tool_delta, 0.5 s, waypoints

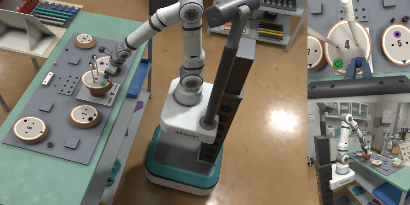R -213 1149 1061, -44 89 11, 25 0 97, 13. Base. Camera 1293, 2 79 61, 100 -3 0

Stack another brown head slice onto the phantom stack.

R502500496500500500515 B500500500
